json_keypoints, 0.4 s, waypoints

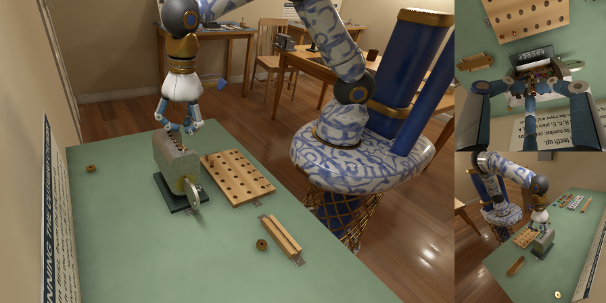R 567 -78 183, 0 0 -100, 71 71 0, 18, tips 0 -17 133, 15 9 132, -15 9 133. Base. Camera 767 443 514, -44 -69 -58, -87 49 7
{"arm": {"points": [566.8, -78.2, 303.4, 553.5, -92.0, 183.4, 580.7, -64.9, 183.4], "thumb": [0.0, -17.4, 132.9], "index": [14.6, 8.6, 132.1], "middle": [-15.0, 8.5, 132.6]}, "base": [0.0, 0.0, 0.000]}

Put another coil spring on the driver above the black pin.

{"arm": {"points": [496.7, -91.7, 246.1, 482.2, -105.3, 126.2, 509.6, -78.0, 126.0], "thumb": [0.0, -17.6, 133.0], "index": [14.0, 8.1, 132.0], "middle": [-14.5, 8.0, 132.5]}}
